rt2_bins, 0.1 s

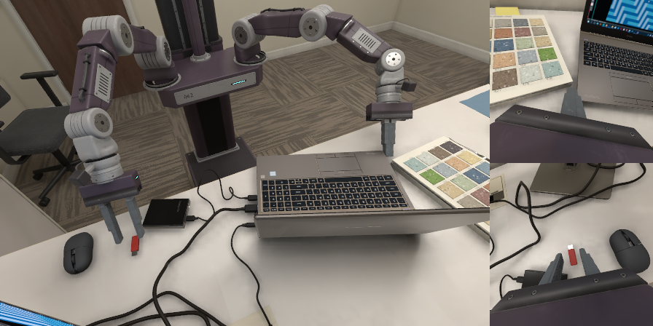R 645 -382 41, 49 -7 -87, -14 -99 0, 39. L 683 353 23, 63 -32 -71, -46 -89 -1, 0. Camera 1038 -205 555, -67 22 -71, 38 92 -8

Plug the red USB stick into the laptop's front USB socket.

0 130 128 123 128 128 128 164 128 128 128 128 128 128 255
